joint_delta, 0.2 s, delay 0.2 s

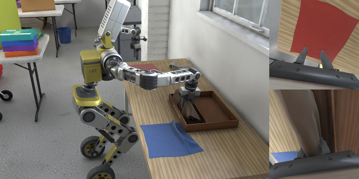R joints 116 72 -122 91 -80 90 -66, 406 -437 55, -11 2 -99, 98 -13 -12, 35. L joints 124 73 -113 128 103 -92 53, 327 284 112, 0 0 -100, 0 -100 0, 44. Torso joints 220. Base. Camera -268 -1612 866, 26 85 -47, 96 -30 0

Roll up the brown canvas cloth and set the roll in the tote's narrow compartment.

R482429473404559532459490 L499499500499500500500500 B500500500
